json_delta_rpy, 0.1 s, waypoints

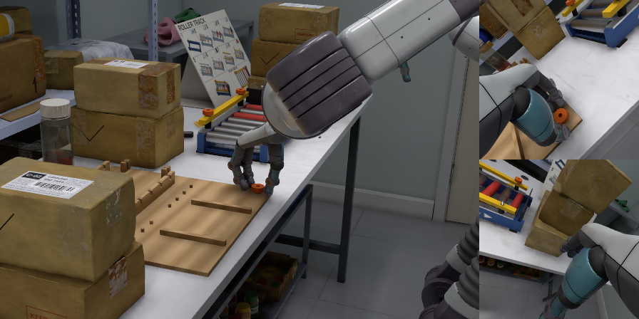R 304 -562 167, 0 0 -100, 94 -34 0, 119, tips 21 -14 152, 30 130 154, 6 130 155. L 508 106 31, 0 0 -100, -94 33 0, 36, tips 21 -30 154, 34 -86 155, 9 -86 155. Base. Camera 146 1513 617, 26 -90 -34, -96 -29 3

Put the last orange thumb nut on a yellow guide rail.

{"right": {"position": {"x": -0.3, "y": 0.3, "z": 0.7}, "rotation": {"roll": -0.1, "pitch": -0.1, "yaw": 0.2}, "thumb": {"thumb_x": -0.1, "thumb_y": 0.1, "thumb_z": 0.0}, "index": {"index_x": 0.0, "index_y": -0.1, "index_z": 0.0}, "middle": {"middle_x": 0.0, "middle_y": -0.1, "middle_z": 0.0}}, "left": {"position": {"x": -0.5, "y": 0.2, "z": -3.1}, "rotation": {"roll": 0.3, "pitch": 0.4, "yaw": 0.0}, "grip": 0.27, "thumb": {"thumb_x": 0.0, "thumb_y": -4.0, "thumb_z": 0.0}, "index": {"index_x": 0.0, "index_y": 3.1, "index_z": 0.0}, "middle": {"middle_x": 0.0, "middle_y": 4.0, "middle_z": 0.0}}, "base": {"forward": 0.2, "left": 0.1, "turn_left": 0.0}}
